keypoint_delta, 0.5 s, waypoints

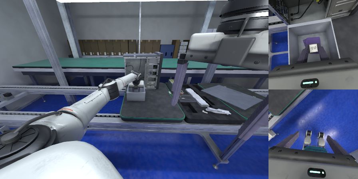R 166 154 164, 0 100 0, 68 0 -73, 128. L 20 450 772, 2 87 50, 100 0 -4, 39. Camera 502, 0 48 88, 100 0 0

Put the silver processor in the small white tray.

R500500500 L486526505494499501506499500
